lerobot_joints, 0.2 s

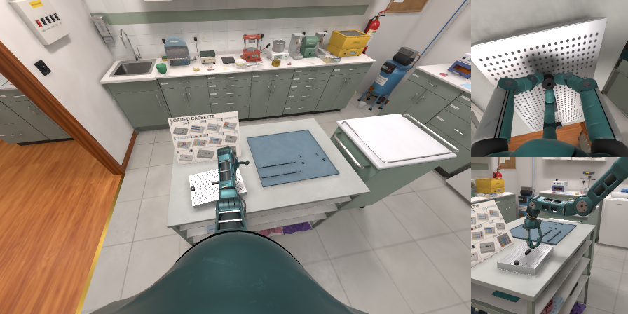R joints -8 33 61 -14 -69 -148, 577 55 60, -18 8 -98, -91 37 20, 23, tips 0 -20 153, 15 9 153, -18 10 152. Torso joints 810. Base. Camera 106 2 840, 63 2 -78, 3 -100 0
{"j1.pos": -7.5, "j2.pos": 33.1, "j3.pos": 60.7, "j4.pos": -14.4, "j5.pos": -69.0, "j6.pos": -148.3, "grip.pos": 15, "thumb_x.pos": 0.0, "thumb_y.pos": -20.4, "thumb_z.pos": 152.7, "index_x.pos": 15.5, "index_y.pos": 8.9, "index_z.pos": 152.6, "middle_x.pos": -18.0, "middle_y.pos": 10.4, "middle_z.pos": 152.5, "t1.pos": 810.4, "forward.pos": 0.0, "left.pos": 0.0, "turn_left.pos": 0.0}

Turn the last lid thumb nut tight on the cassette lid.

{"j1.pos": -8.7, "j2.pos": 34.6, "j3.pos": 57.8, "j4.pos": -24.5, "j5.pos": -77.3, "j6.pos": -119.9, "grip.pos": 4, "thumb_x.pos": 0.0, "thumb_y.pos": -11.7, "thumb_z.pos": 148.6, "index_x.pos": 7.6, "index_y.pos": 4.0, "index_z.pos": 147.6, "middle_x.pos": -6.7, "middle_y.pos": 3.7, "middle_z.pos": 147.5, "t1.pos": 810.4, "forward.pos": 0.0, "left.pos": 0.0, "turn_left.pos": 0.0}
